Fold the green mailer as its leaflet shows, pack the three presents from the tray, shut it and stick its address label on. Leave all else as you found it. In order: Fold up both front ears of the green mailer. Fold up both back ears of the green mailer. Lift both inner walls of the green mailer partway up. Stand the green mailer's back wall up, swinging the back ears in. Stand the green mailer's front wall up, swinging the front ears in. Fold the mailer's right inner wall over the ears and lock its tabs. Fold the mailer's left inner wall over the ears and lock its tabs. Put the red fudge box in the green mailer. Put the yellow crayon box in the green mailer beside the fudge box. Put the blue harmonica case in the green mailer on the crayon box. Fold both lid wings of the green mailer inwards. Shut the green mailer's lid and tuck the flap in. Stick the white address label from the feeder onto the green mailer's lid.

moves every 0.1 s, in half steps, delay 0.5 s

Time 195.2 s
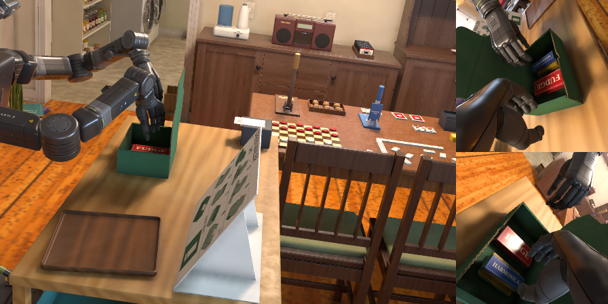C522 R454666672521598500499500600049t515515624i521579625m504578625r488579622l472581609e408642585 L446660724523597508466500594030t515476624i521431626m504431625r488430621l473428609e372650777

hold
hold
R503452490507506506500t500504500i500497500m500497500r500496500l501497500 L504496501493494504500t500497501i500504500m500504500r500503500l499504500
R507406481513514512500t500510500i500491500m500491500r500490500l501491500 L509492504485490509500t500497500i500504499m500501500r500504500
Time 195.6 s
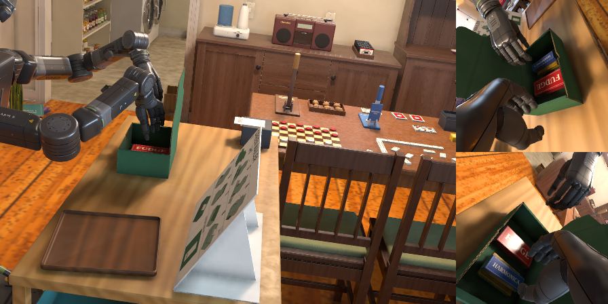C522 R454665672521598500499500600049t515515624i521579625m504578625r488579622l472581609e408642585 L446660724523597508466500594030t515476624i521431626m504431625r488430621l473428609e372650777

R509380475517516515500t500512500i500489500m500489500r500488500l500489500 L513490507481488509500t501486497i500510498m500504499
R509386475517516515500t500503500i500496500m500496500r500496500l500495500e499448498 L513492507483488510500t500498499i500502499m500501499l500501500
R508386477517516513500t500504499i500499500r500497500l500495500e498444499 L513492507482486512500t501491498i500505499m500503499
R508388477517516513500t500501500i500499500m500498500r500498500l500498500e495446503 L513492507482486512500t499505502i500496501m500500501
R509392475519518515500t500503500i500497500m500495500l500497500e495450505 L512492509481486509500i500497501m500500501
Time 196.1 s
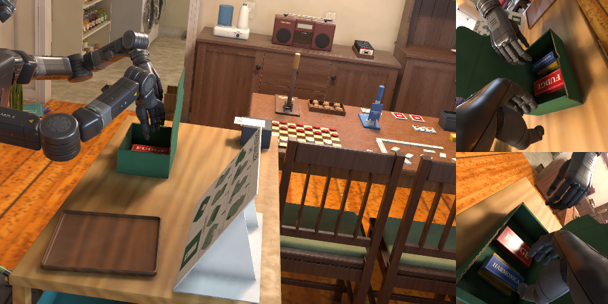C522 R455659671519598503502497600045t515517624i521577625m504577625r488576622l472580609e409639585 L447659725521598505464503593027t515474625i521433626m504433625r488432621l472430609e372650777

R509402475519518515500t500503500i500497500 L512492509481486509500
R509420473519518515500t500501500i500501500m501500500 L514494510478486513500t500502500
R510436472521520516500t500506499i500498500m500499500 L516492508478486513500
R512458470522522518500t500499500i500501500m501500500 L516492510477484515500
